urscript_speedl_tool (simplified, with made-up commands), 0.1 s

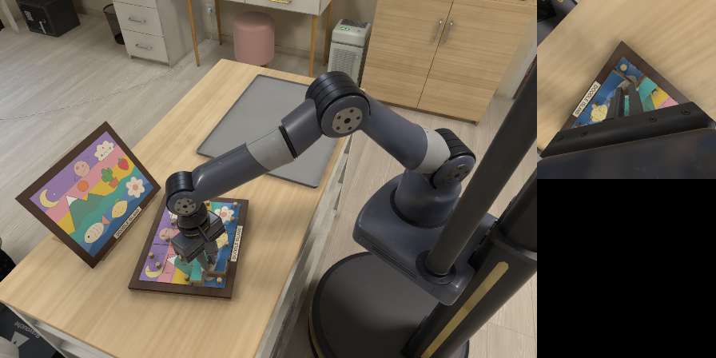R -144 775 469, 10 99 -9, -65 0 -76, 10. Base. Camera 1645, 0 72 69, 100 0 0

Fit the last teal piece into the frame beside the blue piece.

speedl(in_tool([-0.001, -0.009, 0.009, 0.00, 0.00, 0.04]), a=5)
rq_move(254)
set_base([0.000, 0.000, 0.00])
